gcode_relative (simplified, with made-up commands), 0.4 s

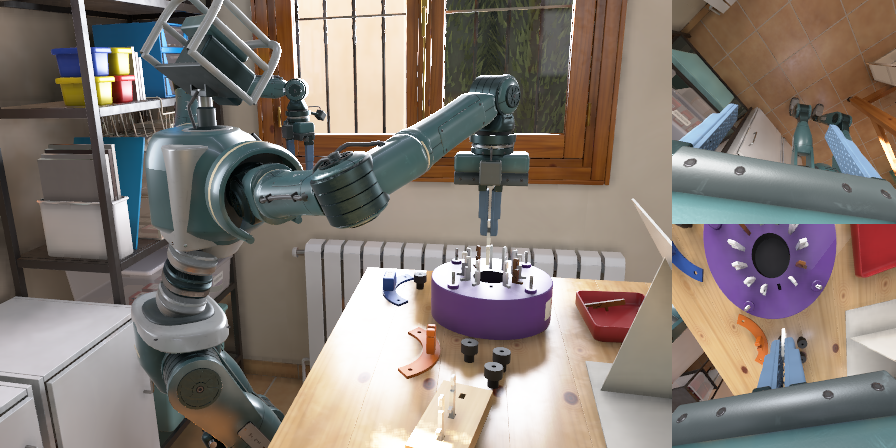R 333 -501 199, -2 -2 -100, 70 -71 0, 4. L 384 325 186, 0 0 -100, 0 -100 0, 110. Base. Camera -310 -1176 465, 46 85 -27, 88 -48 -3

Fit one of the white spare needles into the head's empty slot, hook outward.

T1 G91 G1 X15.0 Y12.6 Z4.0 A0.0 B0.0 C1.3 S0.1
